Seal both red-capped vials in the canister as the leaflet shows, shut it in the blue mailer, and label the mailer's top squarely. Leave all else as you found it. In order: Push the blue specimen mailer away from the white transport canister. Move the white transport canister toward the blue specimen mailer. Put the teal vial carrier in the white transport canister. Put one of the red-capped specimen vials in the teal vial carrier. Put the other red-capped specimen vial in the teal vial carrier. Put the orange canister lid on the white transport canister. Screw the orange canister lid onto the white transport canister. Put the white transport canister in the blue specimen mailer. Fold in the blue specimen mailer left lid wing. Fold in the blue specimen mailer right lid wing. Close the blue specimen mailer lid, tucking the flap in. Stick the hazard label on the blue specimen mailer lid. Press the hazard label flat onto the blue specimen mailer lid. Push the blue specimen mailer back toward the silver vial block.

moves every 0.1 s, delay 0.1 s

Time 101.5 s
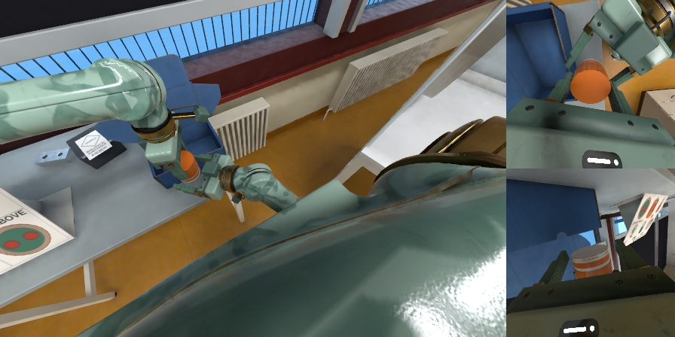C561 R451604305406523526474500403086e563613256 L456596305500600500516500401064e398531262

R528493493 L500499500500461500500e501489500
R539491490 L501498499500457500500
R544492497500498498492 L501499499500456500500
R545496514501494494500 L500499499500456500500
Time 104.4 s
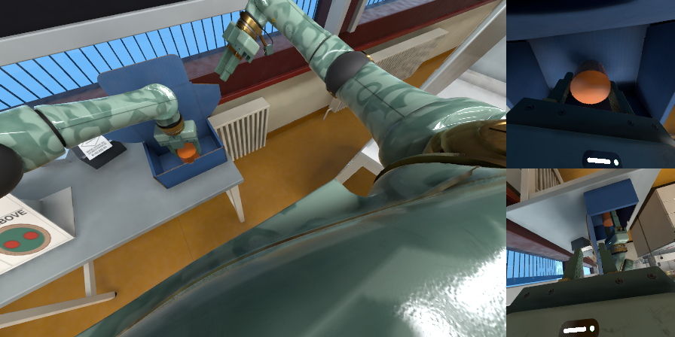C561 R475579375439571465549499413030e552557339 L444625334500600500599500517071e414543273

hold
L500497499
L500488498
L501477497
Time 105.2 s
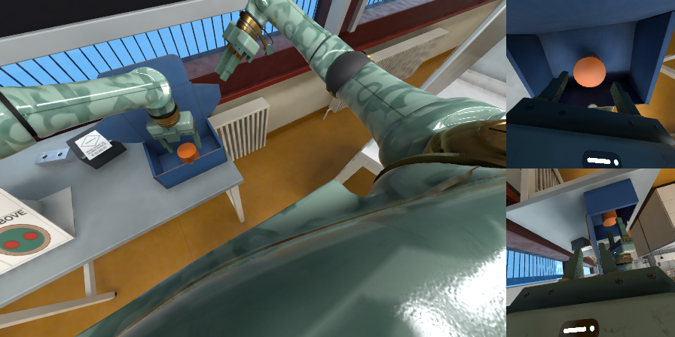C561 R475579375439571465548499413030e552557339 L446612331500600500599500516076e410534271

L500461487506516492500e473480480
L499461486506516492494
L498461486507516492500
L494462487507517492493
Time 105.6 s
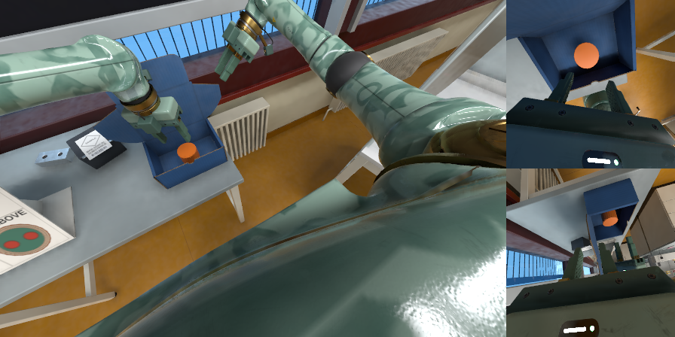C561 R475579375439571465548499413030e553557339 L446595326511599508599489495061e399526263

L487466487508517492500
L479470488508516492494
L471478490509516493500
L466485492509515493493
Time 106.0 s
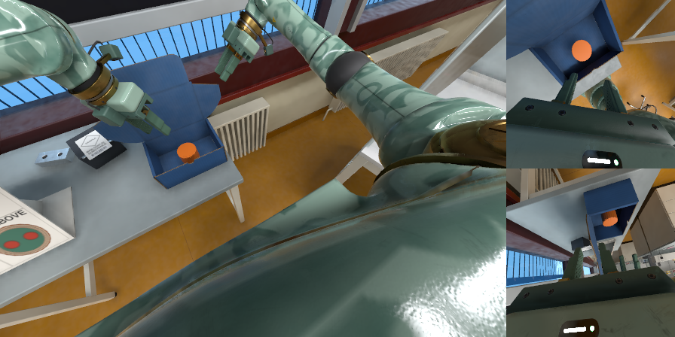C561 R475579375439571465548499413030e552557339 L440580321525596515593480470048e387524251

L464492494510515494500
L463496496511515494494
L462499498511515494500
L461500500511514495495
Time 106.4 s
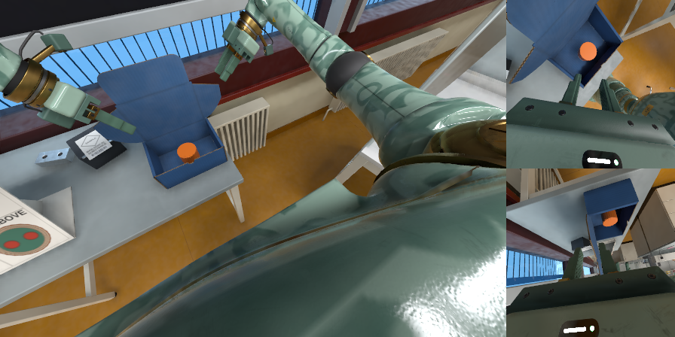C561 R475579375439571465548499413030e553557339 L425576319538590522582478447035e378531238

L462502503512514496500
L462503506513513496500
L463505509514513496500
L464506513514513496500
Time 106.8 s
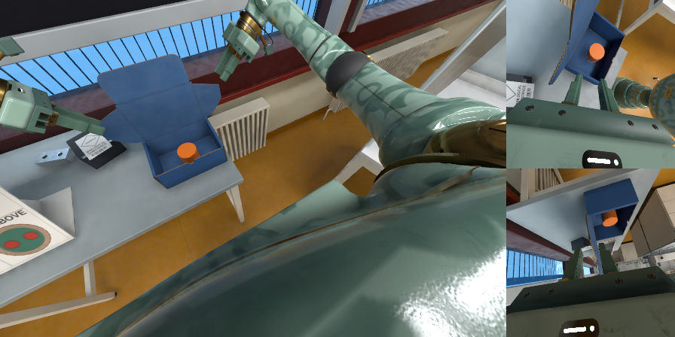C561 R475579375439571465548499413030e553557339 L408576320550582528567484428030e375539232

L466508518514512496500
L471509519514511497500
L483506513509507499500
L495502505504502500500
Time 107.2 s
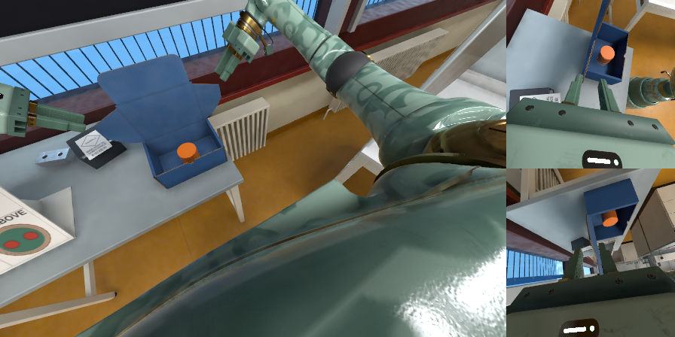C561 R475579375439571465548499412030e553557339 L394580326561572534552496415030e379546237

hold
L501499499
hold
R500500500
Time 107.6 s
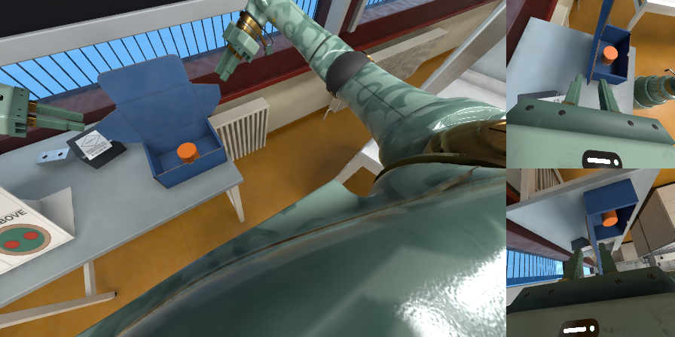C561 R475579375439571465548499413030e553557339 L392581328562570535551499414030e379547239

R496506497 L505504502
R488515491501501501500 L513511505501501501500
R482522487 L519517508
R481522488 L519519510
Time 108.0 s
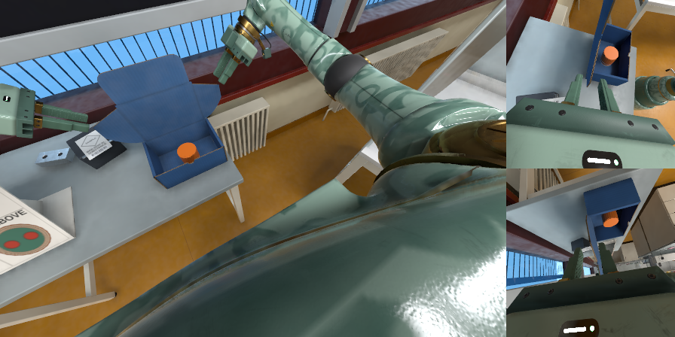C561 R473582373438571466548500412030e552559338 L395583329561571535550500414030e380548239

R485517491 L514515508
R492509495 L507508504
R497502498501500500500
R500499499
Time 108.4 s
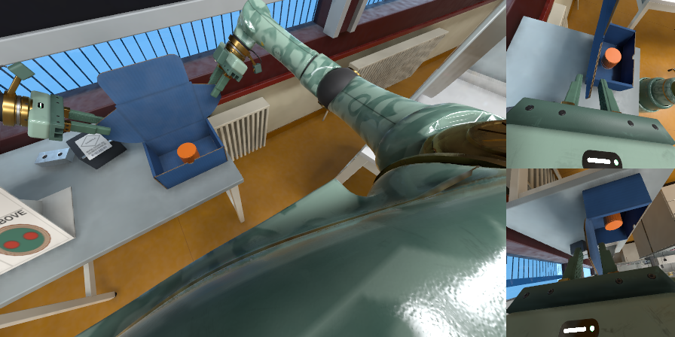C561 R467589370438571466548500412030e549564336 L401589332561571535550500413030e382552241

hold
hold
R501500500500500500470 L501500499500500500470
hold
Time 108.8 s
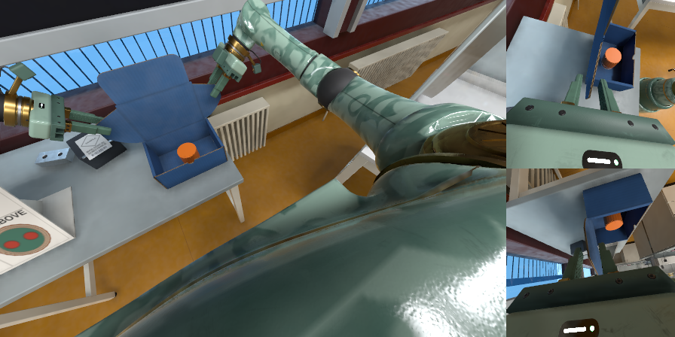C561 R466589370438571467548501412030e549564336 L401589332561571535550500413029e382552241

R500499499
L500499500
R501499498500504500500 L501499499500496500500e495497493
R502499496500511500500 L503499496500489500500
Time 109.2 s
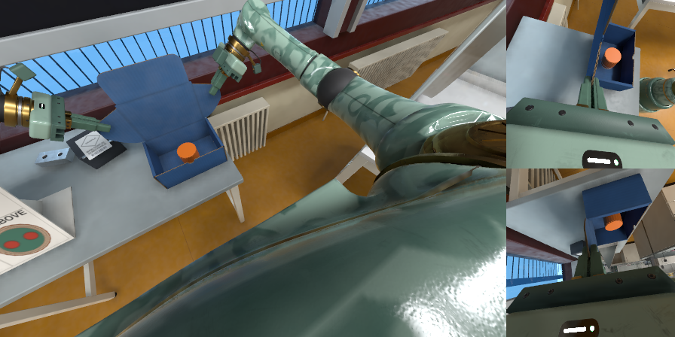C561 R466589370438571467547501412003e549564336 L401589332561571536550500414002e382552241

R503499493500515500500 L505500492500485500500
R504499491500516500500 L506500491500483500500
R503499492500517500500 L506500493500483500500
R502499492500517500500 L507500494500483499500
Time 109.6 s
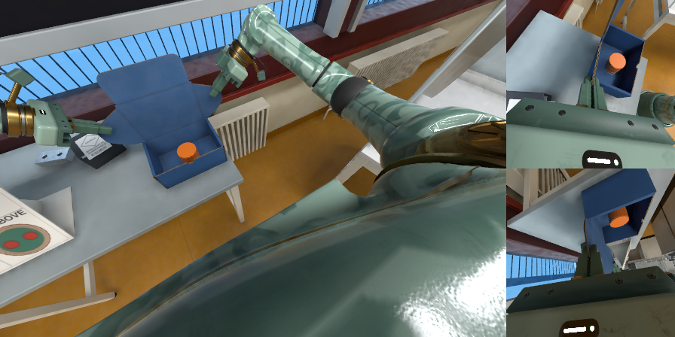C561 R468589367432571481527501404003e559568334 L403589330551571549569501427002e377551231

R502499492500517500500 L507500494500484499500
R501499491500517500500 L508500494500484499500
R500500492499517500500 L508500494499483499500
R500500492499516500500 L508500495499483500500
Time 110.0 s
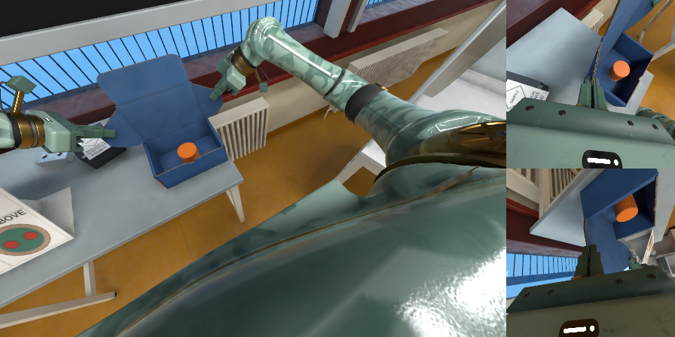C561 R468589363429571500501501400003e568570332 L405589327537570561585501447002e374550223

R499500491500516500500 L508500496499484500500
R499499491500516500500 L509500496500484499500
R498499491499516500500 L509500497500484499500
R497500491499516500500 L509501498499484499500e501497505
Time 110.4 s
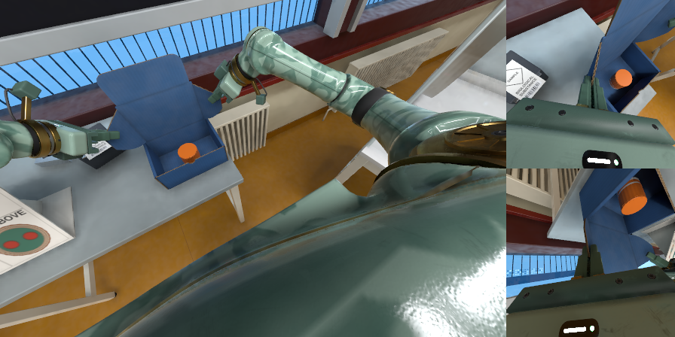C561 R468589360431571518476501403003e572571330 L408589326520570568596501471002e372548220

R496500492499516500500 L509501499499484500500
R496500492499515500500 L510501499500484500500
R495501491499515500500 L510501500500485500500
R494501491499515500500 L510501501499485499500
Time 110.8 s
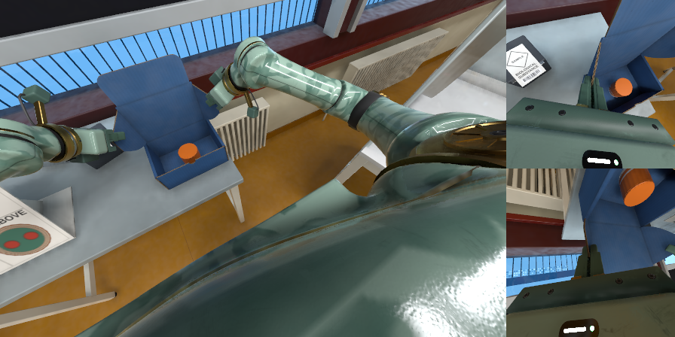C561 R467589357438570535452501412003e570573330 L411589325502570571600501496002e373548222

R494501492499515500500 L510501501499484499500
R493500492499515500500 L510501502500484500500
R493500492499515500500 L510501502500485500500
R492501492499515500500 L510501503500485500500
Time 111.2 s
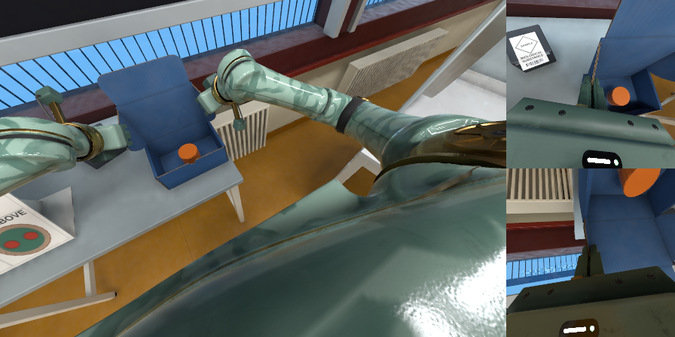C561 R465589355449570550431501427003e562577329 L415589325484570570598500522002e376550230

R493502491501514501500 L510502502501485500500
R494503489503513503500 L511504500504485501500
R495505488506511505500 L511506498507487503500e513511518
R497507487508509506500 L512508496509490504500
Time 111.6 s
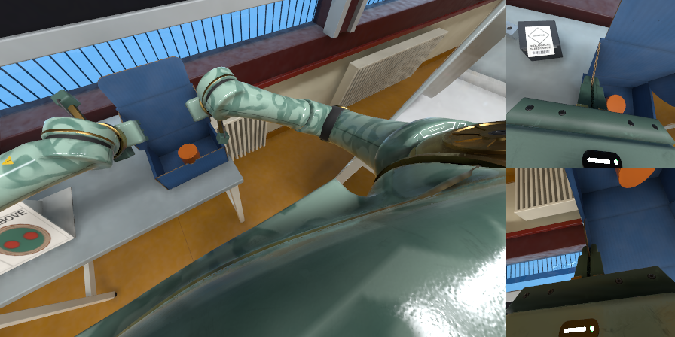C561 R463590351460566564416501446003e552581327 L418590325466566567589500545003e381553240

R500509486510505507500 L511510493511494505500
R502511486512502508500 L511512492513497506500
R502512487513500508500 L510513491514500507500
R502513488513498507500 L509514491513501508500e505520495
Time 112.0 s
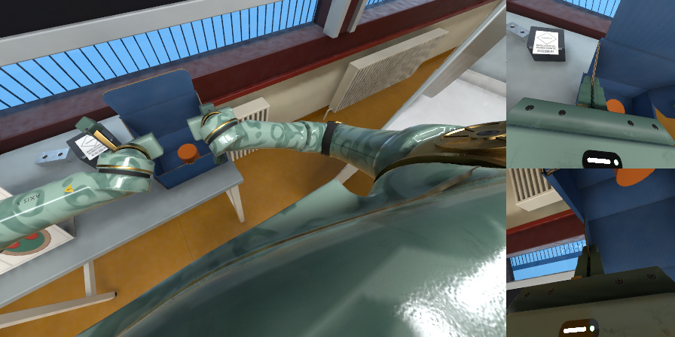C561 R464594347460548578411499455003e552588321 L422593322453548574584499554003e386562243

R502514488514498507500 L508515491513502508500e505517495
R503515489514498507500 L508516492513502508500e506517495
R502515490514497506500 L507517492513502508500e508517496
R501516491514497506500 L507518493513502508500e509517497
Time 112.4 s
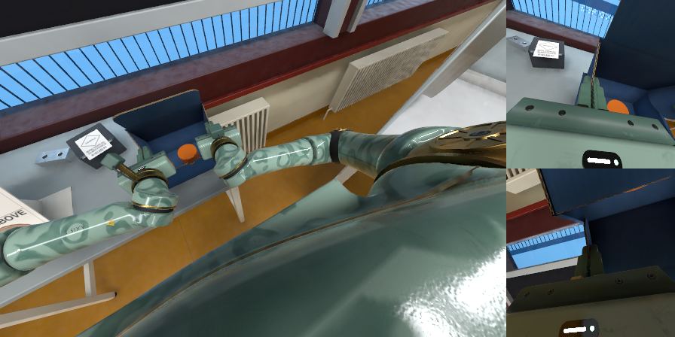C561 R466599343456525586411497455003e558592318 L424598319448525582584498554003e389570240

R501517492514498506500 L506518494513502508500e510517498
R500517493514498506500 L506518495513502508500e511518497
R499514494511498504500 L505515497509502506500e510515496
L504509499503502503500
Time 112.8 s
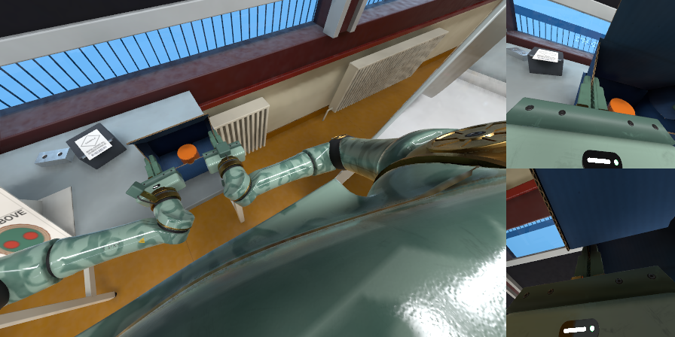C561 R468605341454500589411496454003e560594314 L425605316447499585585496553003e393578238

hold
hold
R497502498499497498527
hold
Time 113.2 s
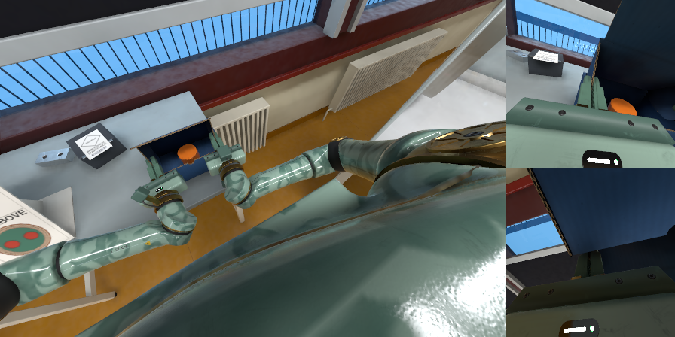C561 R468606340454497589411496454005e560595313 L425606316447497584585496553003e395581238

hold
R500501501500500498500
R501500499
R505500493
